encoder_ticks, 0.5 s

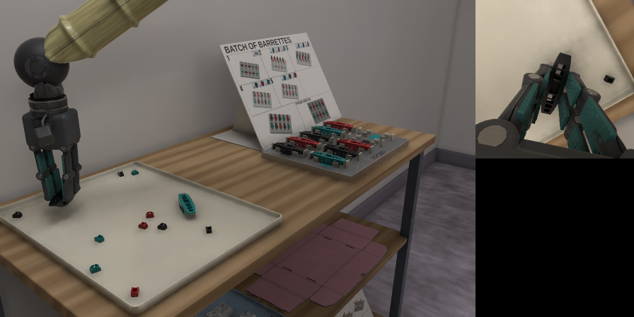R joints 112 0 39 70 -45 -57 106, 878 81 60, 1 0 -100, 87 49 1, 23. Torso joints 597. Base. Camera 157 535 411, 53 -77 -35, -82 -57 -1
3320,2045,2495,2839,1536,1402,3252,23,597,0,0,2048

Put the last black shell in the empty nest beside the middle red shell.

3398,2163,2480,3017,1487,1441,3169,0,598,0,0,2048
